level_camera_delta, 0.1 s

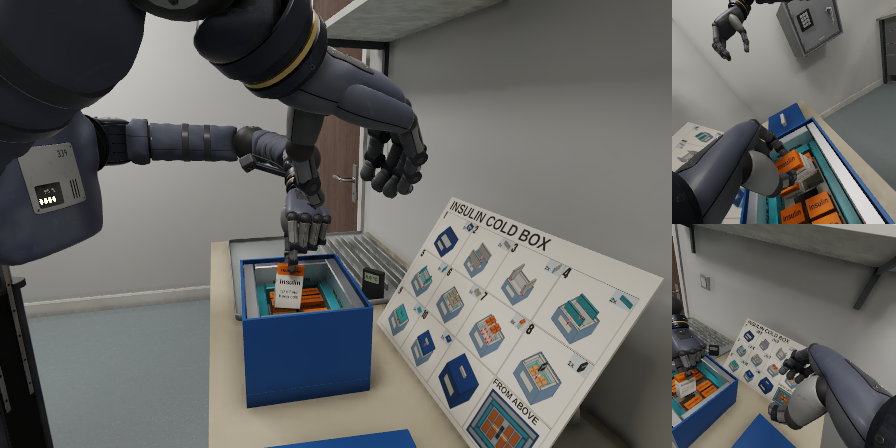R 9 65 363, 2 88 47, 85 -26 46, 44, tips 15 17 124, 21 76 125, 4 76 125, -13 76 121, -27 79 109. L -71 255 648, -10 95 -28, -25 25 94, 10, tips 15 -30 124, 16 -65 125, 6 -45 63, -10 -42 56, -22 -42 51. Base. Camera 435, 0 27 96, 100 -2 0

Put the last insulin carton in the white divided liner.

R500501500500500500499t500500499m500499500r500500500l500500500 L500500500500500500490t503489497i501510497m500500500r500500500l501501501 B500500500
